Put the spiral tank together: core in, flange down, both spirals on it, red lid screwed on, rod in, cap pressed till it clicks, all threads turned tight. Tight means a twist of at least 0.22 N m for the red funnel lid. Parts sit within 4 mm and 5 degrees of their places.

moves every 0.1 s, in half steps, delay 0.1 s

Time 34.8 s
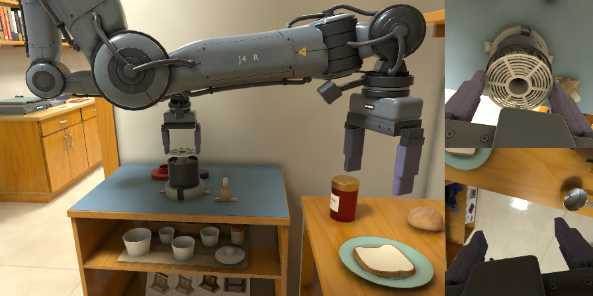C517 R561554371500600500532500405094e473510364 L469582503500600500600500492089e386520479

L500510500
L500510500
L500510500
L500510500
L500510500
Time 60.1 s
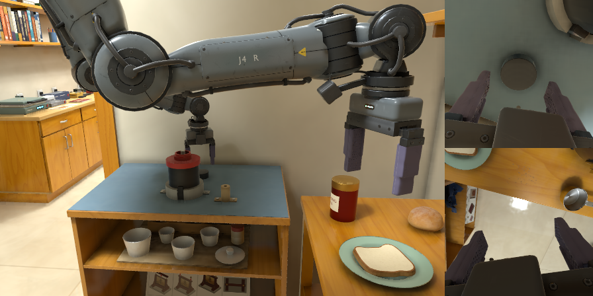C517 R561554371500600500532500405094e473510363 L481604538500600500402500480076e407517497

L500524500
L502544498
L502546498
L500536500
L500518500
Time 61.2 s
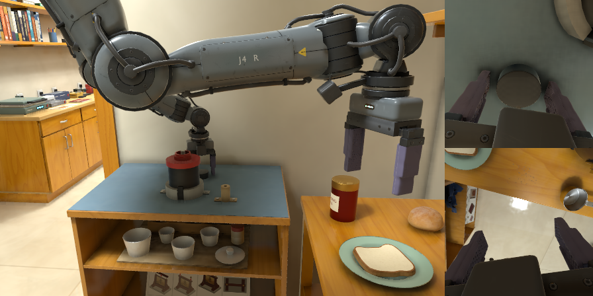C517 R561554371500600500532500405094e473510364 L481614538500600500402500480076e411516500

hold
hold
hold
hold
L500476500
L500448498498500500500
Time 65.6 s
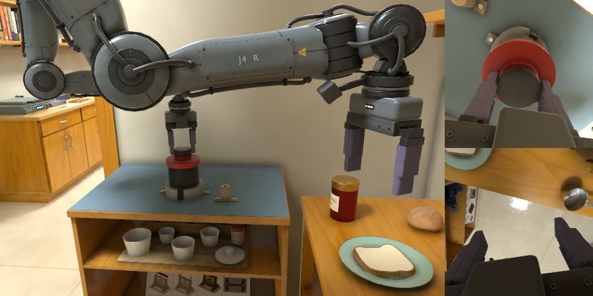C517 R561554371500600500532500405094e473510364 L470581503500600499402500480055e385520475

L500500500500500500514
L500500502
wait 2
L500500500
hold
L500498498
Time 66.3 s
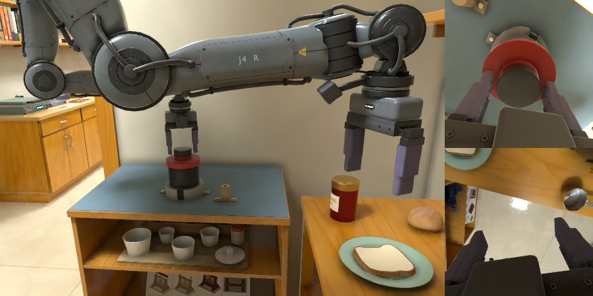C517 R562554371500600500532500405094e473510364 L470581503500600499402500480069e385520475

L498480498
L495456493e492496485
L486438480e483494476
L474428469
L467430458
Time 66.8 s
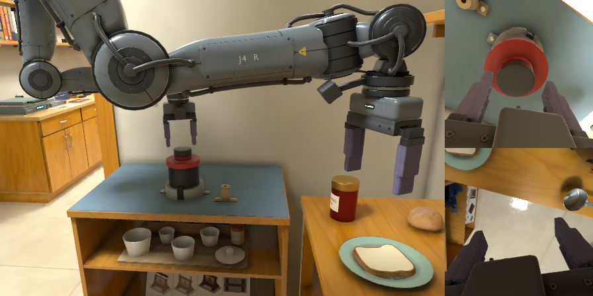C517 R562554371500600500532500405094e473510364 L468572501500600499402500480069e383519472

L465438454
L472452464
L482464480
L493482491
hold
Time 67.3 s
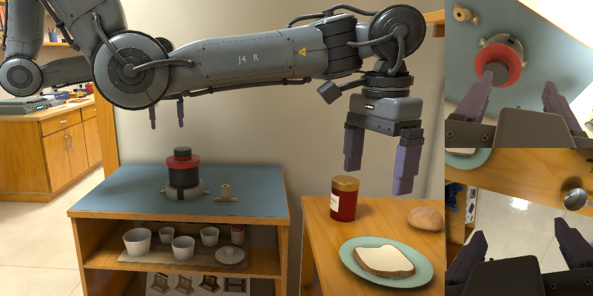C517 R561554371500600500532500405094e473510364 L460557491501600500402500480069e376517465

L500500500
hold
hold
hold
hold
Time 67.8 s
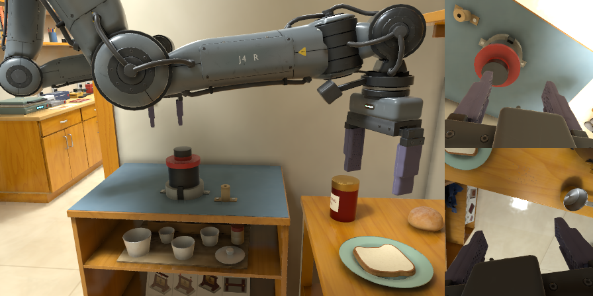C517 R562554371500600500532500405094e473510364 L460556491500600499402500480069e376517465

hold
hold
hold
hold
hold
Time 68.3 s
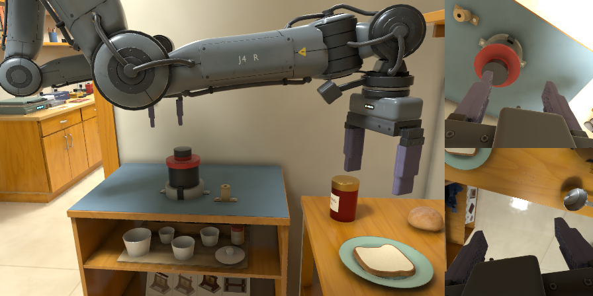C517 R561554371500600500532500405094e473510364 L460556491500600499402500480069e376517465

done
